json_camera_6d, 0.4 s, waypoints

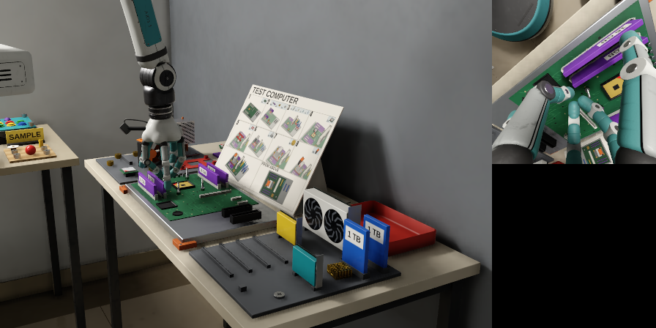R -209 22 1509, 3 94 33, 88 -18 44, 10, tips 0 -12 145, 93 -30 143, 8 11 145, -8 11 146, -94 -30 143. Base. Camera 555, 0 -96 -29
{"arm": {"position": [-0.209, 0.022, 1.509], "rotation": [-0.478, -0.280, 0.833, 0.878, -0.183, 0.443], "gripper": 0.010, "thumb": [0.000, -0.012, 0.145], "index": [0.093, -0.030, 0.143], "middle": [0.008, 0.011, 0.145], "ring": [-0.008, 0.011, 0.146], "little": [-0.094, -0.030, 0.143]}, "base": [0.000, 0.000, 0.000]}

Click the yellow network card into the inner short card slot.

{"arm": {"position": [-0.116, 0.024, 1.430], "rotation": [-0.477, -0.270, 0.836, 0.878, -0.168, 0.447], "gripper": 0.028, "thumb": [0.000, -0.022, 0.146], "index": [0.112, -0.036, 0.130], "middle": [0.012, 0.018, 0.146], "ring": [-0.013, 0.018, 0.147], "little": [-0.112, -0.036, 0.130]}, "base": [0.000, 0.000, 0.000]}
